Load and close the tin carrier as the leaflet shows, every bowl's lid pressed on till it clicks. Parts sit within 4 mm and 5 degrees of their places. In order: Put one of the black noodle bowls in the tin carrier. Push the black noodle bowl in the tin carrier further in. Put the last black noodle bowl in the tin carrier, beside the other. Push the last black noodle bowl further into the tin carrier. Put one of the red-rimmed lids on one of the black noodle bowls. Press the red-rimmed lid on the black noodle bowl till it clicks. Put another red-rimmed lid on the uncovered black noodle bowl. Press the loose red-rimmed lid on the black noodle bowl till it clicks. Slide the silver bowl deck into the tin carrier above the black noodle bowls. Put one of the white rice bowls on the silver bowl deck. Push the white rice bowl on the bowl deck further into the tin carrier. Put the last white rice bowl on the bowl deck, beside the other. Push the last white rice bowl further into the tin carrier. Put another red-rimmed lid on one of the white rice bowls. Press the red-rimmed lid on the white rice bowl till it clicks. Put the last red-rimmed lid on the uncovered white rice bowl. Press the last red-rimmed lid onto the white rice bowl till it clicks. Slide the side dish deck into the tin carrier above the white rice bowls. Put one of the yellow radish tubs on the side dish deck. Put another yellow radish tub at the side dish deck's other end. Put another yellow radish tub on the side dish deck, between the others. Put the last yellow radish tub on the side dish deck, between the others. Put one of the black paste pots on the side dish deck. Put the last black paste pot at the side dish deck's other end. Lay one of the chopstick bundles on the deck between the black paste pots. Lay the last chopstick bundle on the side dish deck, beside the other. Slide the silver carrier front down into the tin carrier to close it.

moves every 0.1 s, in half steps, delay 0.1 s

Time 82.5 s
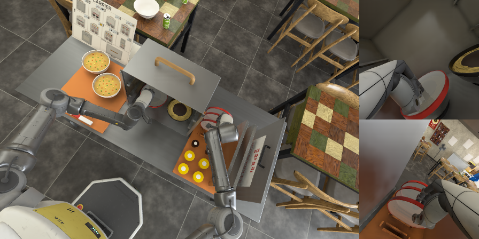C569 R590727329500600500545500589025t515530634i526571635m507571635r489543572e571679218 L498746374520586548467552421000t522453587i519450634m507453580r489456571e392701335

L498490500e502488506
L492476482e496484506
L481464458i499494502e488488504
L469464429i499497501e482498500
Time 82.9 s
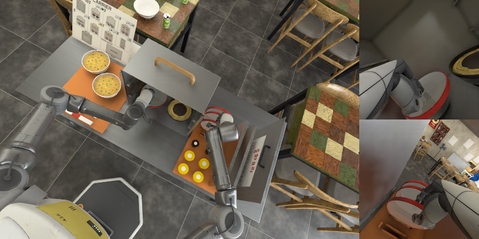C569 R590728330500600500545500589025t515530634i526571635m507571635r489543572e571679217 L497744372519586546467550420000t522453587i519449634m507453580r489456571e392700336

L460472409i500499500e480508496
L458478401i500502499e484514492
L460484405e490516492
L469488423i500502500e496516492
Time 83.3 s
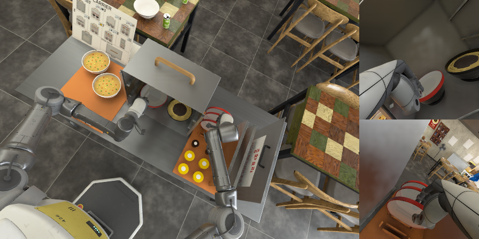C569 R590727329500600500545500589025t515530634i526571635m507571635r489543572e571679217 L490738354520586547467551421000t522452587i519448634m507453580r489456571e387700335

L477492444i500502500e500514494
L487494468
L494496484i500499500
hold
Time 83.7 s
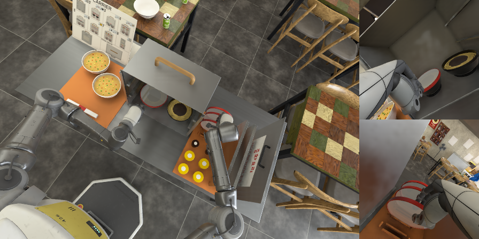C569 R590727329500600500545500589025t515530634i526571635m507571635r489543572e571679217 L486737345519586547467551420000t522452587i519450634m507453580r489456571e385703334

L498498496i500498501
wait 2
Rt500501500i500498500m500499500 L480498502500504500500
Rt501504500i500495500m500496500 L460498509500508500500
Ri500495500 L434498515500516498500e408460504
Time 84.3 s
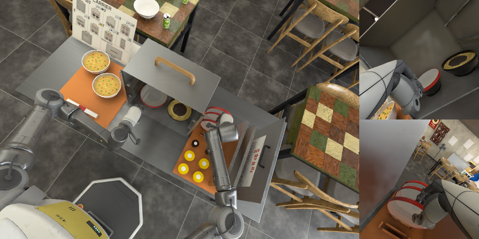C569 R590727329500600500545500589025t515530634i526571635m507571635r489543572e571679217 L485737344519586546466550421000t522452587i519449634m507453580r489456571e384703334

Ri500495500m500495500 L416498518500520498500e384446498
Rt500503500i500495500m500495500 L400498522500524500500e364428488
Ri500495500m500495500 L392498524500526500500e358414477
Rt500503501i500494500m500495500 L396498524498524500500
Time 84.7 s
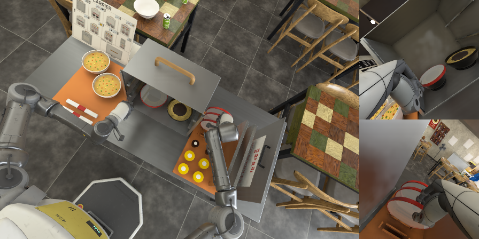C569 R590727329500600500545500589014t516534634i526564636m507565635r489543572e571679217 L469736348526586544456551426000t522452587i519449634m507453580r489456571e361693333

Rt500503501i500494500m500495500 L406498520498522500500
Rt501504500i500494500m500495500 L426498517498518500500
R502496498t501506500m500495500 L446500511500514500500
R502488498t501506500m500496500 L472498507500508500500
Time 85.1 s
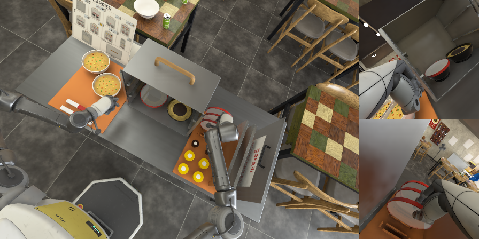C569 R590727329500600500545500589004t516538635i526557636m507559635r489543572e571679217 L450736352532586539445550433000t522452587i519449634m507453580r489456571e338676326

R500476496t500505498i499496498m500499499r500500499
R496462492500496498500t501513495i498492497m500496497r500500497 L498498498
R490454486498492494500t502520491i497489495m499492494
R477454472494482486500t502521491i497489495m499491495r500500497
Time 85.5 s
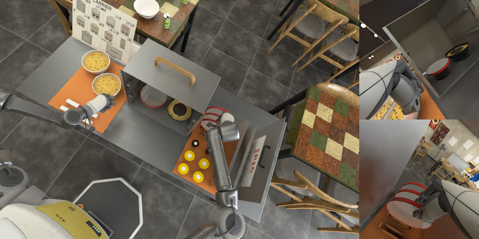C569 R590723329500600500544500590000t517540634i526556636m507557635r489544571e572677217 L447736353533586538443550435000t522452587i519449634m507453580r489456571e334672323

R465460457488472478500t502521492i497489496r500500497 L500498498
R451472439483460470500t502521492r500500497e519468466
R443482427479452464500t502521492r500500497e521464454
R437490419475448462500t502521492r500501497
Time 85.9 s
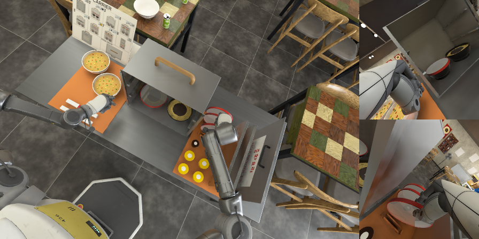C569 R584715321516599494527501596000t517540634i527555636m506556634r489544567e575671211 L447736353533586538443550435000t522452587i519449634m507453580r489456571e334672323

R432494417475446460500t502521492r500501497
R431494419475446460500t502521492r500501497
R431498423475446460500t502521492r500501497
R425504433473446458500t502521492m500492496
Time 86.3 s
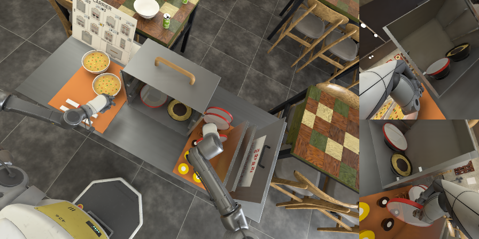C569 R571713305547588492492514599000t517540634i526555636m506556634r489545563e579665201 L447736353533586538443550435000t522452587i519449634m507453580r489456571e334672323

R419512445473446458500t502521492r500501499
R411520458475446460500t502521492r500501499e495486530
R407524466475446460500t502521492e489494544
R405528470475446458500t502521492e483504558
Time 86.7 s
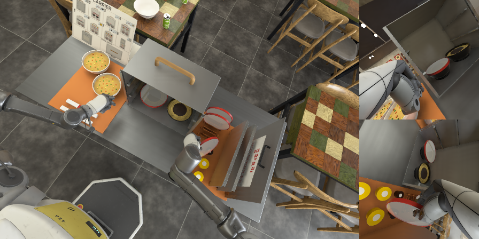C569 R556714294572569502463536586000t517540634i527554636m508556634r489546561e579662200 L447736353533586538443550435000t522452587i519449634m507453580r489456571e334673323

R405528472475446458500t502521492
R406530474475446458500t502522492
R408528474475446458500t502522492
R414532480475446458500t502522492
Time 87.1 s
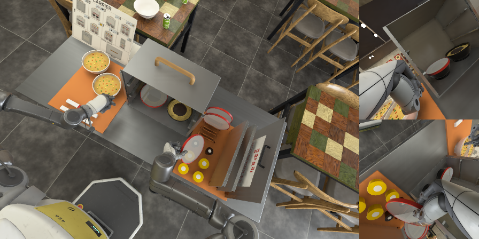C569 R538719289585547523449562560000t517540634i527554636m508556634r489546560e575663212 L447736353533586538443550435000t522452587i519449634m507453580r489456571e334673323

R422532489477448460500t502521491i496489495
R436536509477448460500t502521491
R450542527475446460500t502521491e455492571
R465546547475446458500t502521492e453488567
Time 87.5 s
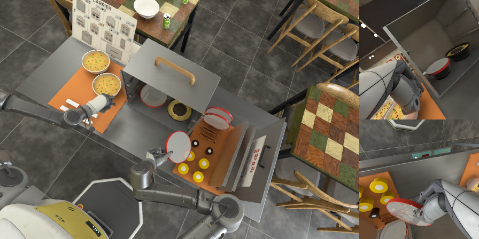C569 R521725289582527550454584528000t517540634i526554635m508556634r489546560e567665228 L447736353533586538443550435000t522452587i519449634m507453580r489456571e334673324

R475548558477448460500t502521492e455488559
R481546562479450464500t502521492m498492496e459484551
R485542556481454468500t502522492
R489528544486464474500t502522492i497490496
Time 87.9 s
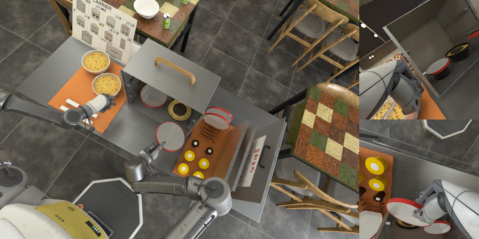C569 R514735302565516575477597500000t517540634i526554635m507556634r489546560e557663241 L447736353533586538443550435000t522452587i519449634m507453580r489456571e334673324

R493518528490476482500t502522492
R496510514494486492500t502521492
R498504504496494496500t502521491i496489495
Rt502521491
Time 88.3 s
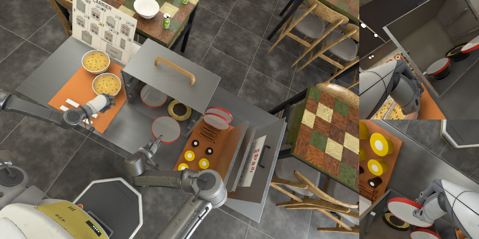C569 R512740310551514585492599489000t517541634i526555636m506556634r489546560e552661246 L447736353533586538443550435000t522452587i519449634m507453580r489456571e334673324

R500498498t502521491
Rt502521492i498488495m500493497
Rt501521492
Rt501521492
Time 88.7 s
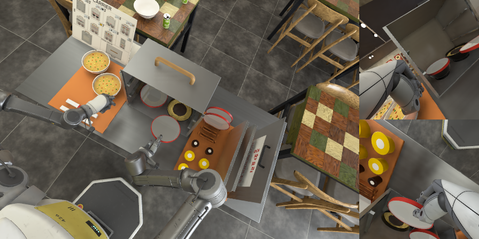C569 R512740310551514585493599488000t517541634i525555636m506556634r489546560e552661247 L447736353533586538443550435000t522452587i519449634m507453580r489456571e334673324

Rt501521492
Rt501521492
R502500496t501521492 L502496498
Rt501521492i496489496
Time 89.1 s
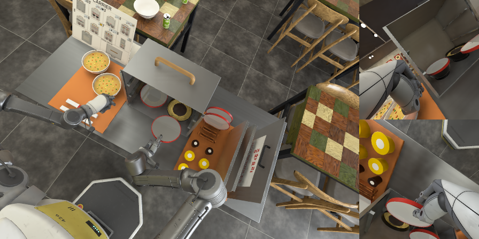C569 R512740310551514585493599488000t517540634i526555635m507556635r489546560e552661247 L447736353533586538443550435000t522452587i519449634m507453580r489456571e334673324

Rt501521492
R500498498t501521492
Rt501522492
R504498506502500500500t501522491
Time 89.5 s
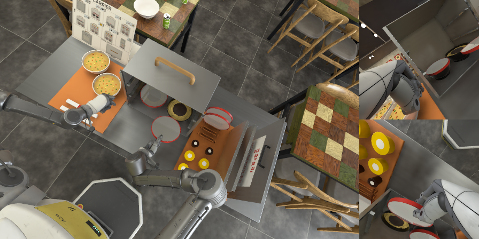C569 R512740310551514585493599488000t517540634i525555636m507556635r489546560e552661247 L447736353533586538443550435000t522452587i519449634m507453580r489456571e334673324

R512502518504500500500t501522491
R525506536506498500500t501522491
R537508555508500500500t501522492 L502500498
R545512569510500500500t501522491
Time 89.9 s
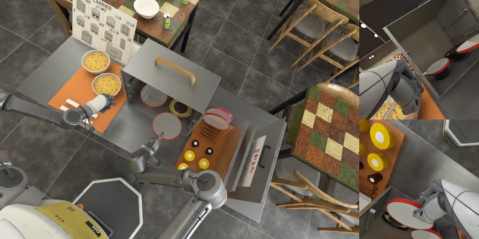C569 R515741315550511586493599491000t517540634i525555636m507555634r489546560e553662246 L447736353533586538443550435000t522452587i519449634m507453580r489456571e334673324

R547514573510500500500t501522491i497487494m500494497
R545514569510498500500t501523491
R541512565510500500500t501523492m499494497
R535516551506500500500t501523492i496484494
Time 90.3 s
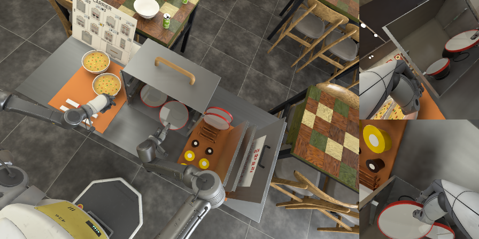C569 R523743330551503586494600500002t517539634i526559636m508556635r489546560e553665246 L447736353533587538443550435000t522452587i519449634m507453580r489456571e334673324

R525518534504500500500t501523492
R516518520t501523492
R508514510500498502500t501523491
R504508502t501523491
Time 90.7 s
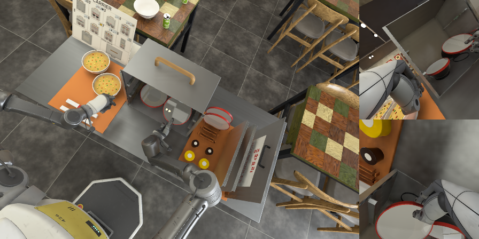C569 R528746337551499586495600504004t516538635i527560637m506557636r489546560e551670246 L447736353533586538443550435000t522452587i519449634m507453580r489456571e334673324

R502504498t501523492
R502500498498500500500t501524492
R500500498t501524492
Rt502524491i495482493
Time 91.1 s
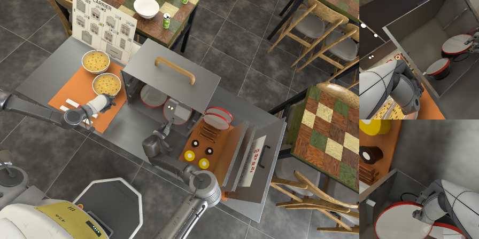C569 R528747337550499586495600504004t516538635i527560637m506557636r489546560e551672246 L447736353533586538443550435000t522452587i519449634m507453580r489456571e334673324

Rt501512496i497490497m500496498
Rt500500499i499500500m500499500
Rt500499500i499501500m500501500
hold
